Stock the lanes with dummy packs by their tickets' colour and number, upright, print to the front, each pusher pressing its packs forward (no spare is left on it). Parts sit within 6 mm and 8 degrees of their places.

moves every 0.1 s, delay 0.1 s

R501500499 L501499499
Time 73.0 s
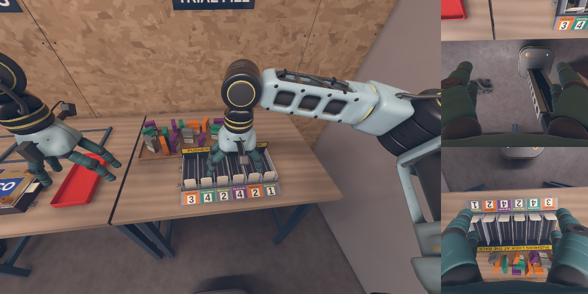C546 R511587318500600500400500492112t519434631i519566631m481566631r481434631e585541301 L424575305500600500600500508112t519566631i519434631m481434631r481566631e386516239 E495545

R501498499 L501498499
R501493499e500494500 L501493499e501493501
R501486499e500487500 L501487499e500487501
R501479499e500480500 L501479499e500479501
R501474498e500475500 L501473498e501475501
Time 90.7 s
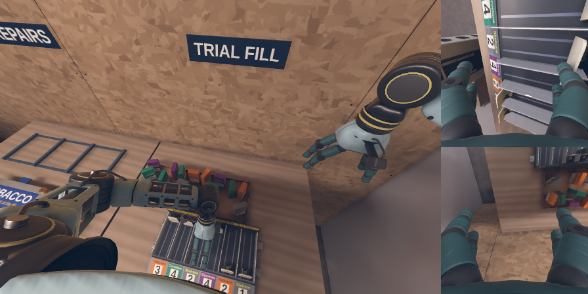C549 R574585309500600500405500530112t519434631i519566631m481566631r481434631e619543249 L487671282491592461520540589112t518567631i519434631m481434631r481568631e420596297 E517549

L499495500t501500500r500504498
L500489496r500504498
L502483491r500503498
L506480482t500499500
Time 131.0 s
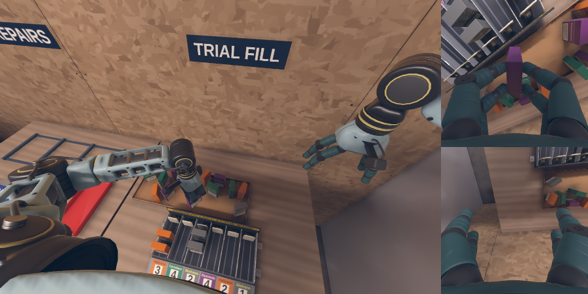C549 R574585309500600500405500530112t519434631i519566631m481566631r481434631e619543248 L477644315501600496441504580017t519516630i519483630m481484630r481517630e404583295 E517549

L516501454495525498500
L516501454496525498500
L516501454496525499500
L516501455496525499500
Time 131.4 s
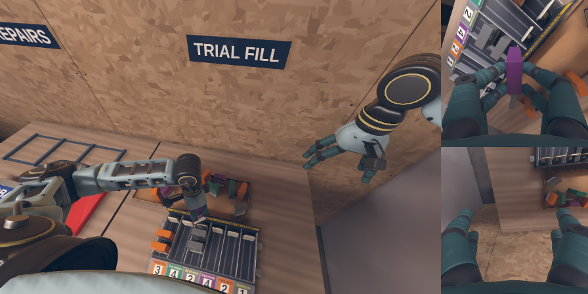C549 R574585309500600500405500530112t519434631i519566631m481566631r481434631e619543248 L482644302501600492463508593017t519516630i519483630m481484630r481517630e406586295 E517549

L516501455496525499500
L516501455495525498500
L516501454495525498500e521513505
L516501455496524499500
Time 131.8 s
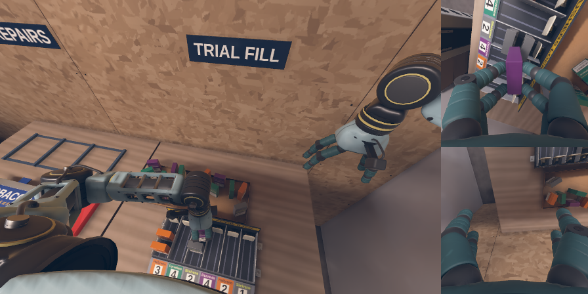C549 R574585309500600500405500530112t519434631i519566631m481566631r481434631e619543248 L487645287499599487492513599017t519516630i519483630m481484630r481517630e411591296 E517549

L515501458496523499500
L512500466497518499500
L508500475497513499500
L504500486499507499500
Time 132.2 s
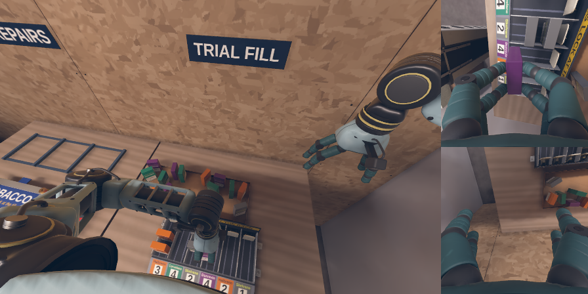C549 R573585309500600500405500530112t519434631i519566631m481566631r481434631e619543248 L492645273496599484517516597017t519516630i519483630m481484630r481517630e419595297 E517549

hold
hold
hold
hold
L500504499
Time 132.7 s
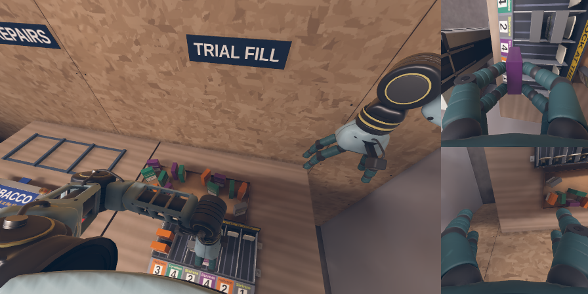C549 R574585309500600500405500530112t519434631i519566631m481566631r481434631e619543248 L493645271496599483522517596017t519516630i519483630m481484630r481517630e421596297 E517549

L500511499
L500522499
L500532499
L500540499
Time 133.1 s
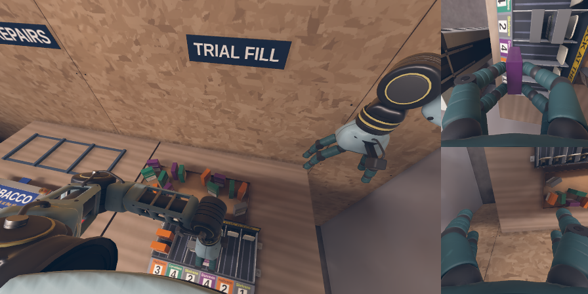C549 R573585309500600500405500530112t519434631i519566631m481566631r481434631e619543248 L493650271496599483521517596017t519516630i519483630m481484630r481517630e421598296 E517549

L500544499
L500541499
L499535499
L499524499
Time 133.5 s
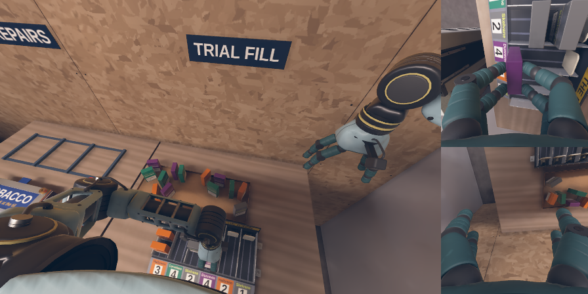C549 R574585309500600500405500530112t519434631i519566631m481566631r481434631e619543248 L494664271496598483521517596017t519516630i519483630m481484630r481517630e421601293 E517549

L499514500t500496499i500507498m500507498r500492498
L500506500t500499499i500503499m500503499r500497499
L500502500500500500500t500501500i500499500m500499500r500501500
L500500500t500503500i500497500m500497500r500503500
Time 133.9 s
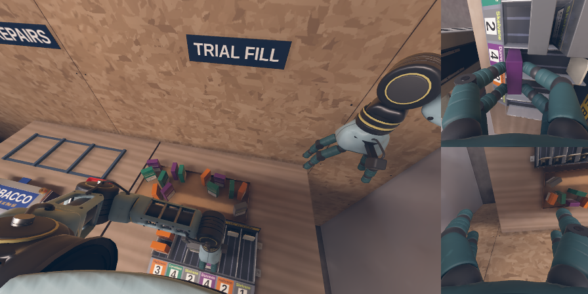C549 R574585309500600500405500530112t519434631i519566631m481566631r481434631e619543248 L494669271496599483521517596018t519517630i519483631m481483631r481517631e421601292 E517549

Lt500503500i500496500m500497500r500504500
L499497499r500503500
L499494499t500502500m500498500
L499488499t500502500m500498500r500501500
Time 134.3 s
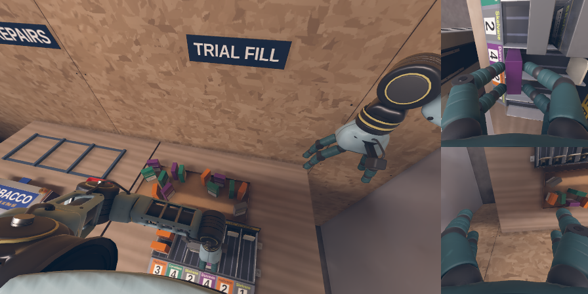C549 R574585309500600500405500530112t519434631i519566631m481566631r481434631e619543248 L493669271496598483521517596025t519520630i519479631m481480631r481521631e421601292 E517549

L499484501m500498500r500501500
L500482510i500499500
L501483522501501499500t500502500i500498500m500498500r500502500
L503487539502501499500m500498500
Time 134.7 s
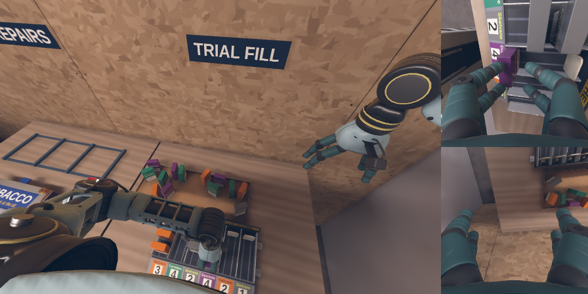C549 R574585309500600500405500530112t519434631i519566631m481566631r481434631e619543248 L493665272496599483521517596027t519522630i519478631m481478631r481522631e421600293 E517549

L504492553504502499500
L505497563504502499500
L506499568505502499500
L506500570505502499500
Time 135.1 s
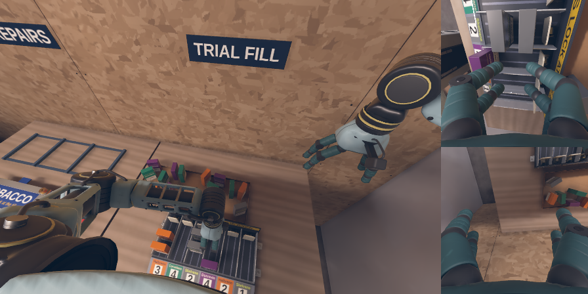C549 R574585309500600500405500530112t519434631i519566631m481566631r481434631e619543248 L495661291497599487524514596031t519523630i519477631m481476631r481523631e421595299 E517549

L506500571505503499500
L506500572505503499500
L506500572505503498500
L505500572505502498500
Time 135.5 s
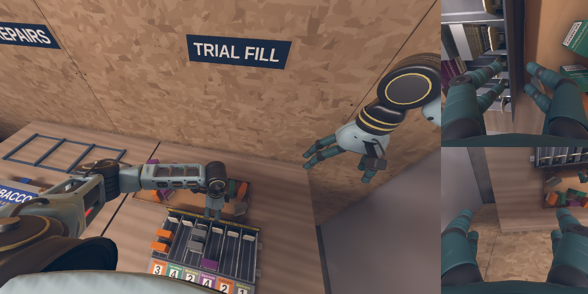C549 R573585309500600500405500530112t519434631i519566631m481566631r481434631e619543248 L497662313497600491527509596031t519524630i519476631m481476631r481524631e425593302 E517549

L505500571505502498500
L505502569505502499500
L505504564505502499500
L504507554505502499500
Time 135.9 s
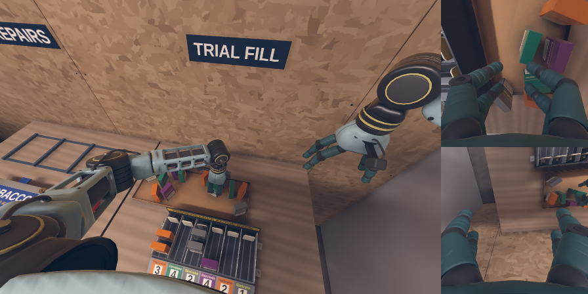C549 R573585309500600500405500530112t519434631i519566631m481566631r481434631e619543248 L500662340499600496529504595031t519524630i519476631m481476631r481524631e435589308 E517549

L503509542
L502511526
L501510513
L499507504502500500500
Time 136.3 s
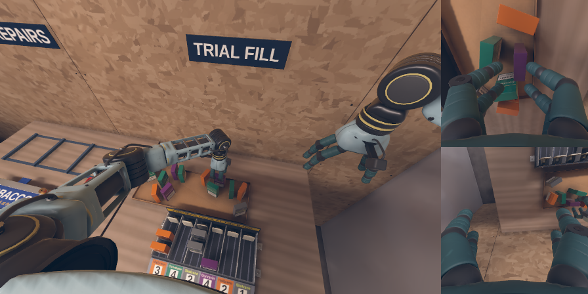C549 R573585308500600500405500530112t519434631i519566631m481566631r481434631e619543248 L501665353500600498531502595031t519524630i519476631m481476631r481524631e442588309 E517549

L499503500
hold
hold
hold
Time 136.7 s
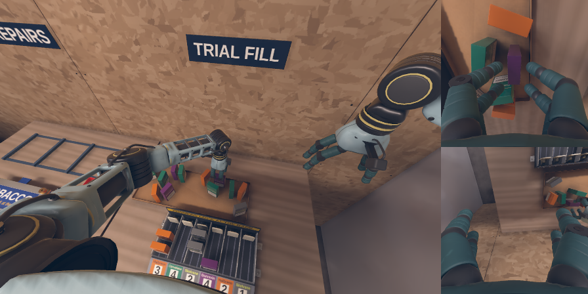C549 R573585308500600500405500530112t519434631i519566631m481566631r481434631e619543248 L501667355500600500531500595031t519524630i519476631m481476631r481524631e443589309 E517549

hold
L499505498
L499511498
L499516498
L500517499t500496500i500504500m500505500r500496500
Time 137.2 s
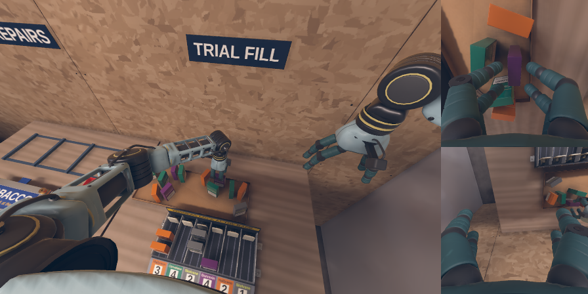C549 R573585308500600500405500530112t519434631i519566631m481566631r481434631e619543248 L501668355500600500531500595031t519524630i519476631m481476631r481524631e444589309 E517549

L500513499
Li500504500r500496500
Lt500496500i500504500m500504500r500496500
Lt500498500i500504499m500504499r500496499
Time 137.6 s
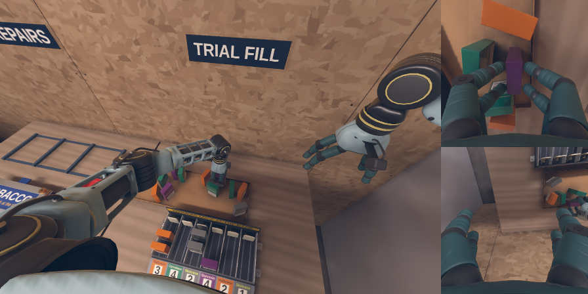C549 R573585308500600500405500530112t519434631i519566631m481566631r481434631e619543248 L501673355500600500531500595023t519520630i519480631m481481631r481520631e446591308 E517549

L499496498t500497500i500503500m500503500r500496500
L499492499t500499500i500503499m500503499r500497499
L499480499t500496499i500507498m500508498r500492498
L499468499t500494498i500510496m500511496r500489496
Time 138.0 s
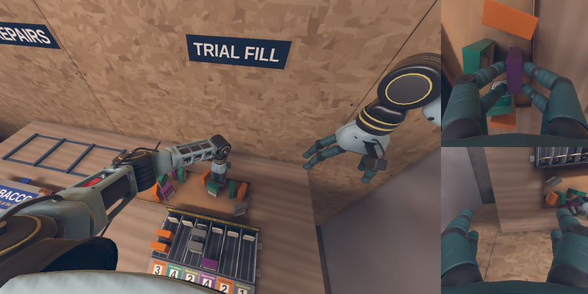C549 R573585308500600500405500530112t519434631i519566631m481566631r481434631e619543248 L501672355500600500531500595020t519518631i519482631m481482631r481518631e445590308 E517549

L499453499i500510497
L499443497i500509497
L499442490
L498448480498500500500
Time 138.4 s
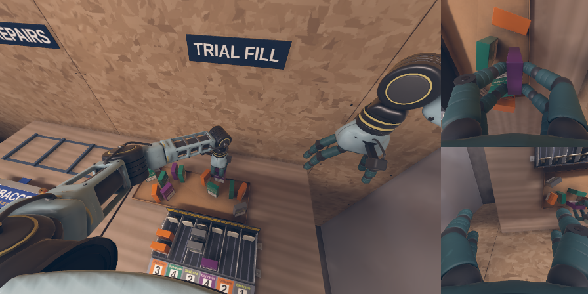C549 R573585308500600500405500530112t519434631i519566631m481566631r481434631e619543248 L501659354500600500531500595017t519517630i519483630m481484630r481517631e440586310 E517549

L497462465497499501500
L496476451496498501500
L494489438495498502500
L493497431495498502500
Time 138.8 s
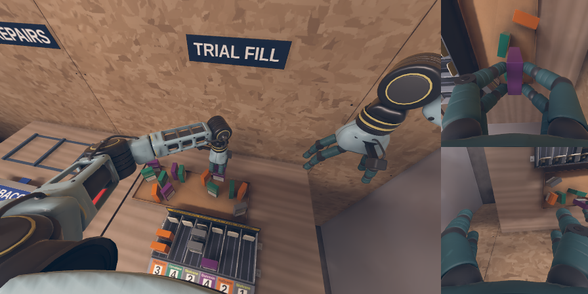C549 R573585308500600500405500530112t519434631i519566631m481566631r481434631e619543248 L500644342500600498530502596017t519517630i519483630m481484630r481517631e430583310 E517549

L493501427494498502500
L494502426494497501500
L494502426494497501500
L494502426494497501500
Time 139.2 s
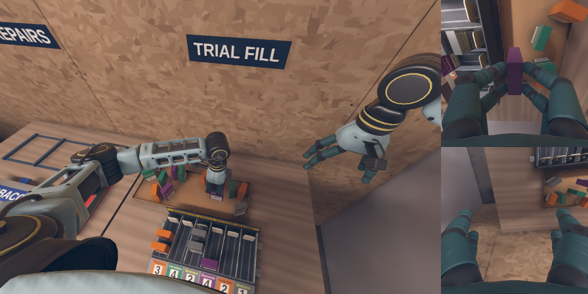C549 R573585309500600500405500530112t519434631i519566631m481566631r481434631e619543248 L498644322498600494527506596017t519517630i519483630m481484630r481517631e425586307 E517549

L493502425494497502500
L494502426494497502500
L494502432494498502500
L495502441495498501500
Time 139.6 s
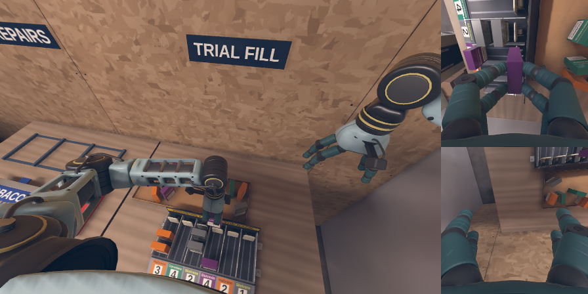C549 R573585309500600500405500530112t519434631i519566631m481566631r481434631e619543248 L496645297497599488524512596017t519517630i519483630m481484630r481517631e421590303 E517549

L496501455
L497500469497499500500
L498500483
hold
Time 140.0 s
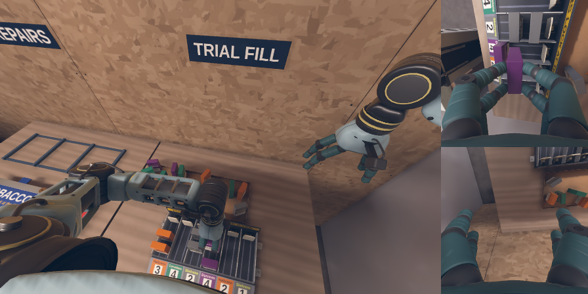C549 R573585309500600500405500530112t519434631i519566631m481566631r481434631e619543248 L495645281496599484522516596017t519517630i519483630m481484630r481517631e421594300 E517549

hold
hold
L500504499
L500511499
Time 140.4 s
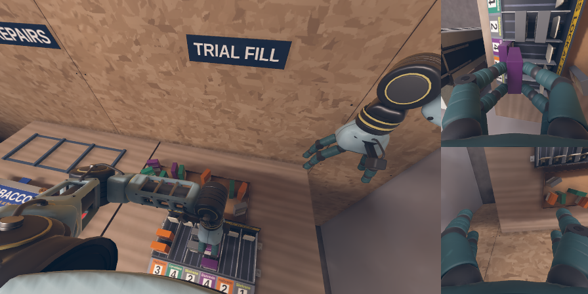C549 R573585309500600500405500530112t519434631i519566631m481566631r481434631e619543248 L495645279497598483522517596017t519517630i519483630m481484630r481517631e421594299 E517549

L500522499
L500532500
L500540499
L499543499e503508494
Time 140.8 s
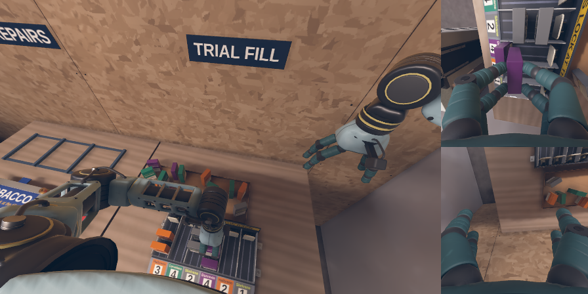C549 R573585309500600500405500530112t519434631i519566631m481566631r481434631e619543248 L495653279496598483522518596017t519517630i519483630m481484630r481517631e421595298 E517549

L499541499
L499534500
L499523499
L499514499t500496498i500506498m500507497r500493497
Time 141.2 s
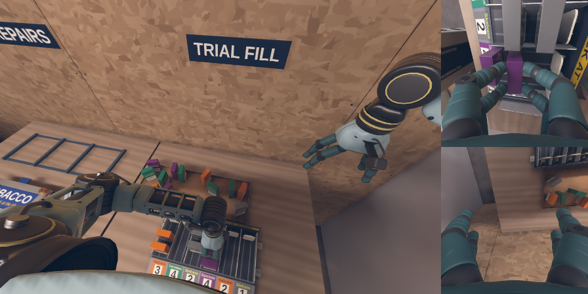C549 R573585309500600500405500530112t519434631i519566631m481566631r481434631e619543248 L495667279496598483522518596017t519517630i519483630m481484630r481517631e422599296 E517549

L499506499t500499499i500502499m500502499r500497499
L500502500t500501500i500499500m500499500r500501500
Lt500503500i500497500m500497500r500503500
Lt500503500i500497500m500497500r500503500
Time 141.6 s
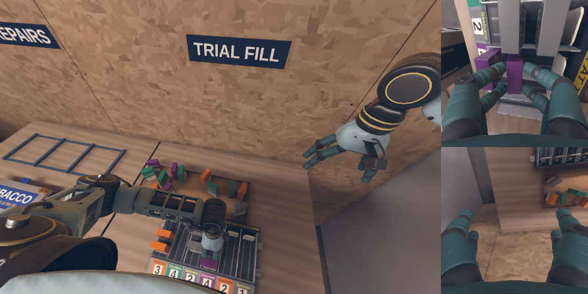C549 R573585309500600500405500530112t519434631i519566631m481566631r481434631e619543248 L495669279496598483522518596021t519519630i519482630m481482631r481518631e422599296 E517549

L499497500
L499493499m500498500r500502500
L500487499501499500500t500502501i500498501m500498501
L502483500501498500500t500503501i500497501m500497501r500503501
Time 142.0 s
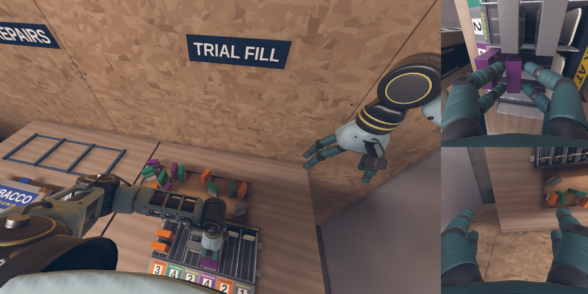C549 R573585309500600500405500530112t519434631i519566631m481566631r481434631e619543248 L495667279497598483521517596025t519521630i519479630m481479631r481521631e422599296 E517549

L508481508502495501500
L514483519502492501500m500498500
L524489533504487500500
L532495545506483500500i500499500r500501500
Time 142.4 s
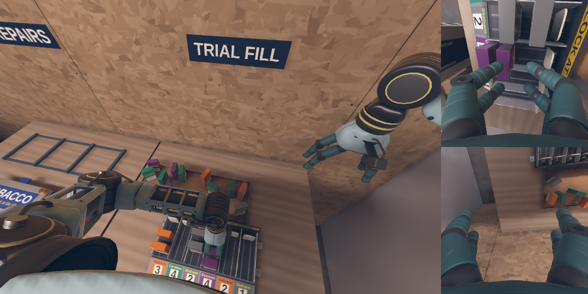C549 R574585309500600500405500530112t519434631i519566631m481566631r481434631e619543248 L499661285497599485513515598030t519523631i519477631m481477631r481523631e425598298 E517549

L538499552507480500500
L540500556508479500500
L540502556508479500500
L539503555508479500500
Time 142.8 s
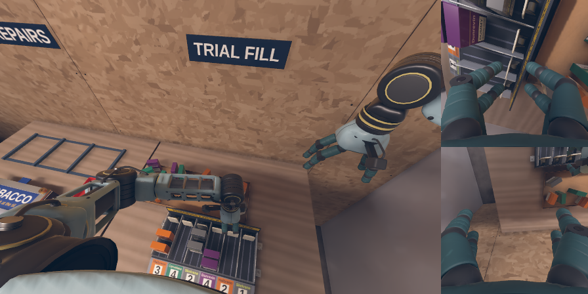C549 R573585309500600500405500530112t519434631i519566631m481566631r481434631e619543248 L511661301499600491493508599031t519523631i519477631m481476631r481524631e433598300 E517549

L533507547507482500500
L526511537506486500500
L516512523505491499500
L508511512503495499500
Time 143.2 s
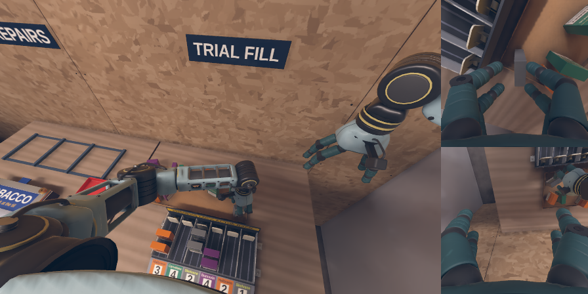C549 R573585309500600500405500530112t519434631i519566631m481566631r481434631e618543248 L522664316499600498473502596031t519523631i519476631m481476631r481524631e446598302 E517549

hold
hold
hold
hold
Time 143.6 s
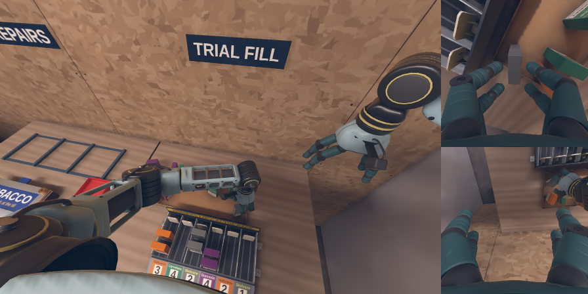C549 R573585309500600500405500530112t519434631i519566631m481566631r481434631e619543248 L523666318500600500470500595031t519523631i519476631m481476631r481524631e450598302 E517549

hold
L499500499
hold
L498500499
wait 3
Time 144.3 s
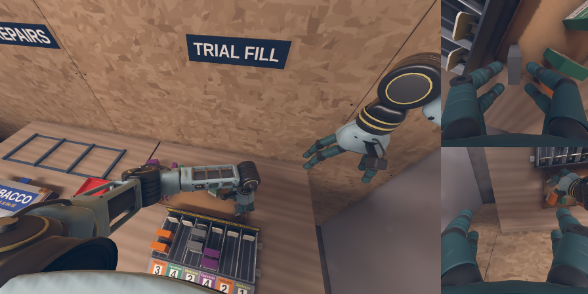C549 R573585309500600500405500530112t519434631i519566631m481566631r481434631e619543248 L523667318500600500470500595031t519523631i519476631m481476631r481524631e449599302 E517549

L499505499500501500500
L500510499
L500516499
L500517499501501500500t500495500i500505500m500505500r500494500
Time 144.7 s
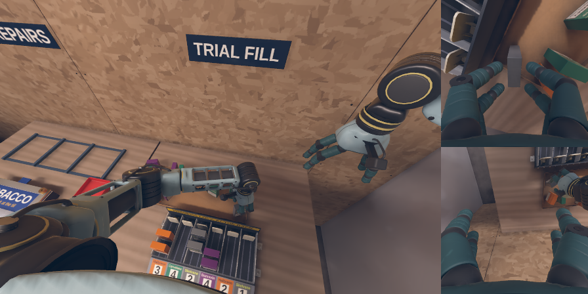C549 R573585309500600500405500530112t519434631i519566631m481566631r481434631e619543248 L523669318500600500471500596031t519523631i519476631m481476631r481524631e450599301 E517549

L499513499
L499507499t500495500i500505500m500505500r500494500
Lt500498500i500503499m500503499r500496499
L499500499t500495498i500508497m500509497r500491497
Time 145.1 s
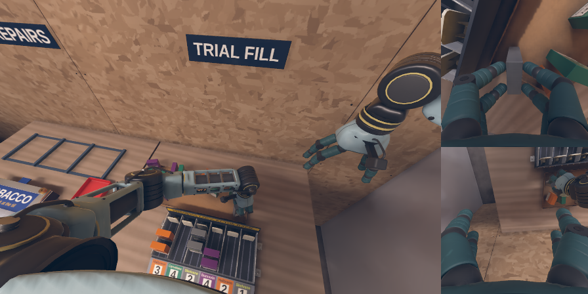C549 R573585309500600500405500530112t519434631i519566631m481566631r481434631e619543248 L523673318500600500472499596021t519518631i519481631m481481631r481518631e451600300 E517549

L499496499t500493498i500512496m500512496r500488496
L499491499t500493498
L499477499i500510497
L499463499
L499448499
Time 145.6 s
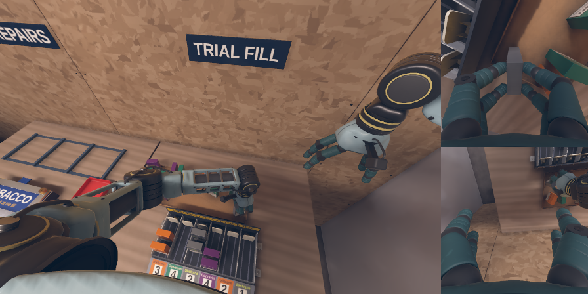C549 R573585309500600500405500530112t519434631i519566631m481566631r481434631e618543248 L523669318500600501472499596017t519517630i519483630m481483630r481516631e449599301 E517549

L499440497499501500500
L500442489498504500500
L501451479497507500500
L503468463496513500500
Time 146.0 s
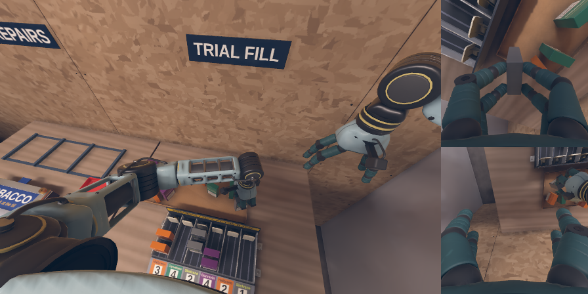C549 R573585309500600500405500530112t519434631i519566631m481566631r481434631e619543248 L523652317500600500473500596017t519517630i519483630m481483630r481516631e447595305 E517549

L504483448495518500500
L505494437494522500500
L505500433494524500500
L505502435494523500500
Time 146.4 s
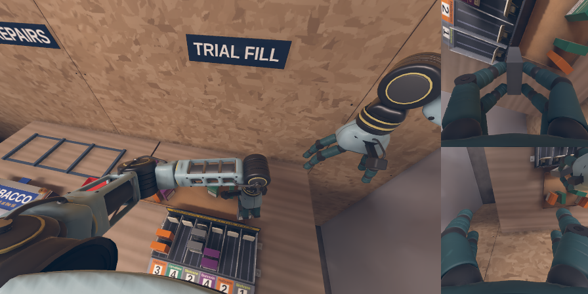C549 R573585309500600500405500530112t519434631i519566631m481566631r481434631e619543248 L525644302500600496491504599017t519517630i519483630m481483630r481516631e448595305 E517549

L505503440494522500500
L504502453495517500500
L502501467496512500500
L500500482498506500500
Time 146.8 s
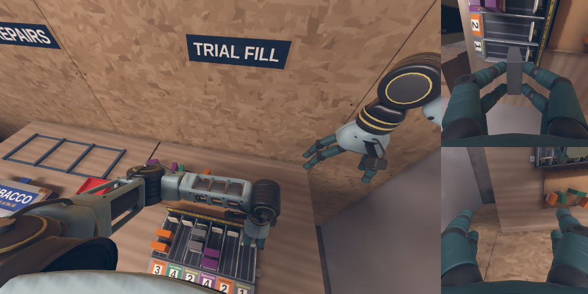C549 R573585309500600500405500530112t519434631i519566631m481566631r481434631e618543248 L527645281498599489518511598017t519517630i519483630m481483630r481516631e453598302 E517549

hold
hold
hold
L499504499
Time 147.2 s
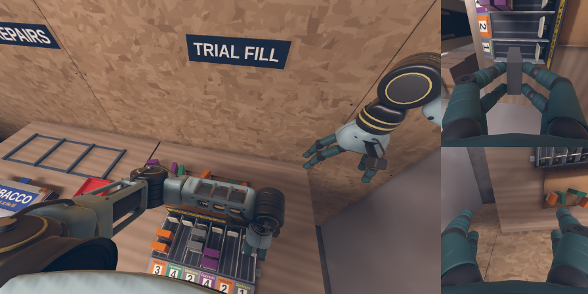C549 R573585309500600500405500530112t519434631i519566631m481566631r481434631e618543248 L527645278497599488521512597017t519517630i519483630m481483630r481516631e454598301 E517549

L499511499
L499522499501500500500
L499532499
L499541499
